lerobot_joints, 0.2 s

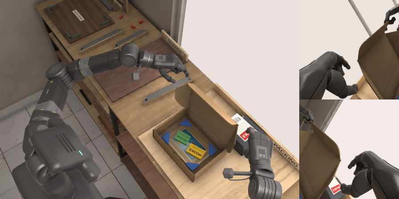R joints 59 49 -36 99 80 -47 -4, 579 -172 263, 39 43 -81, 64 50 58, 29, tips 15 16 124, 15 77 126, 7 43 74, -10 40 66, -21 40 59. L joints 64 54 -47 101 84 -40 -1, 577 176 263, 40 -43 -81, -65 49 -58, 29, tips 15 -16 124, 15 -77 126, 6 -43 74, -10 -40 66, -22 -39 60. Torso joints 309. Base. Camera 54 -307 1158, 34 44 -83, 79 -61 0
{"right_j1.pos": 58.6, "right_j2.pos": 48.6, "right_j3.pos": -36.3, "right_j4.pos": 99.5, "right_j5.pos": 80.4, "right_j6.pos": -46.9, "right_j7.pos": -3.7, "right_grip.pos": 30, "right_thumb_x.pos": 14.8, "right_thumb_y.pos": 16.5, "right_thumb_z.pos": 124.2, "right_index_x.pos": 15.3, "right_index_y.pos": 77.0, "right_index_z.pos": 125.6, "right_middle_x.pos": 6.5, "right_middle_y.pos": 43.5, "right_middle_z.pos": 74.2, "right_ring_x.pos": -10.4, "right_ring_y.pos": 40.2, "right_ring_z.pos": 66.0, "right_little_x.pos": -21.3, "right_little_y.pos": 39.6, "right_little_z.pos": 59.1, "left_j1.pos": 64.4, "left_j2.pos": 54.1, "left_j3.pos": -46.8, "left_j4.pos": 100.5, "left_j5.pos": 83.6, "left_j6.pos": -39.8, "left_j7.pos": -1.1, "left_grip.pos": 30, "left_thumb_x.pos": 15.1, "left_thumb_y.pos": -16.2, "left_thumb_z.pos": 124.1, "left_index_x.pos": 15.4, "left_index_y.pos": -77.2, "left_index_z.pos": 125.6, "left_middle_x.pos": 6.2, "left_middle_y.pos": -43.4, "left_middle_z.pos": 74.5, "left_ring_x.pos": -9.7, "left_ring_y.pos": -40.1, "left_ring_z.pos": 66.3, "left_little_x.pos": -21.7, "left_little_y.pos": -39.0, "left_little_z.pos": 60.0, "t1.pos": 309.2, "forward.pos": 0.0, "left.pos": 0.0, "turn_left.pos": 0.0}

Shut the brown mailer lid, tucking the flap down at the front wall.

{"right_j1.pos": 57.0, "right_j2.pos": 46.4, "right_j3.pos": -38.1, "right_j4.pos": 99.2, "right_j5.pos": 75.4, "right_j6.pos": -45.2, "right_j7.pos": 0.2, "right_grip.pos": 30, "right_thumb_x.pos": 14.7, "right_thumb_y.pos": 16.7, "right_thumb_z.pos": 124.2, "right_index_x.pos": 15.1, "right_index_y.pos": 76.9, "right_index_z.pos": 125.6, "right_middle_x.pos": 5.9, "right_middle_y.pos": 42.8, "right_middle_z.pos": 74.3, "right_ring_x.pos": -10.0, "right_ring_y.pos": 40.5, "right_ring_z.pos": 65.9, "right_little_x.pos": -21.0, "right_little_y.pos": 39.5, "right_little_z.pos": 59.2, "left_j1.pos": 63.4, "left_j2.pos": 51.3, "left_j3.pos": -48.7, "left_j4.pos": 99.8, "left_j5.pos": 78.1, "left_j6.pos": -38.7, "left_j7.pos": 3.1, "left_grip.pos": 30, "left_thumb_x.pos": 15.2, "left_thumb_y.pos": -16.2, "left_thumb_z.pos": 124.1, "left_index_x.pos": 14.9, "left_index_y.pos": -77.3, "left_index_z.pos": 125.5, "left_middle_x.pos": 6.2, "left_middle_y.pos": -43.4, "left_middle_z.pos": 74.8, "left_ring_x.pos": -9.8, "left_ring_y.pos": -40.1, "left_ring_z.pos": 66.5, "left_little_x.pos": -21.5, "left_little_y.pos": -39.1, "left_little_z.pos": 59.5, "t1.pos": 309.1, "forward.pos": -0.1, "left.pos": -0.1, "turn_left.pos": 0.0}
